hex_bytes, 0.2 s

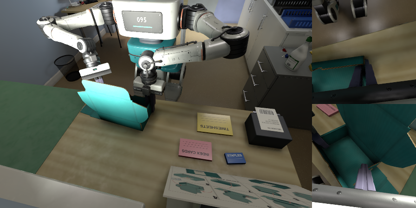R -269 520 501, 22 82 -53, -92 -1 -39, 0. L -61 575 486, -3 100 -9, 94 0 -34, 9. Base. Camera 1335, -5 74 67, 100 6 0

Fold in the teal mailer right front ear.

72379F6C28FE75C63FFFF8007FF8007F2808800FFF800800800
